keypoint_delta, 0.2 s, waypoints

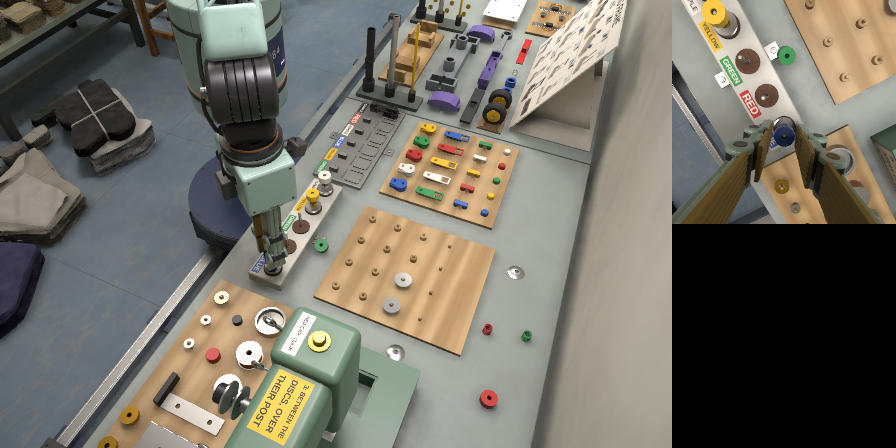R -120 725 559, 0 100 0, 48 0 -88, 33. Base. Camera 1590, 0 76 65, 100 0 0

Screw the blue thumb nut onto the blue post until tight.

R499500499478500476524500525 B500500500
